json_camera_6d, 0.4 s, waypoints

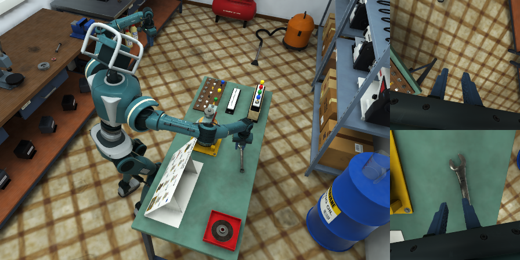R 268 105 1653, -5 64 76, 99 11 -4, 28. L -305 -594 1884, -5 65 75, -60 -62 50, 27. Base. Camera 2150, 4 -65 -76
{"right": {"position": [0.268, 0.105, 1.653], "rotation": [0.110, -0.756, 0.645, 0.993, 0.113, -0.036], "gripper": 0.028}, "left": {"position": [-0.305, -0.594, 1.884], "rotation": [-0.798, 0.427, -0.424, -0.600, -0.623, 0.501], "gripper": 0.027}, "base": [0.000, 0.000, 0.000]}

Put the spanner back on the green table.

{"right": {"position": [0.224, 0.027, 1.602], "rotation": [0.102, -0.753, 0.650, 0.994, 0.106, -0.034], "gripper": 0.028}, "left": {"position": [-0.305, -0.593, 1.885], "rotation": [-0.807, 0.420, -0.417, -0.589, -0.630, 0.506], "gripper": 0.027}, "base": [0.000, 0.000, 0.000]}
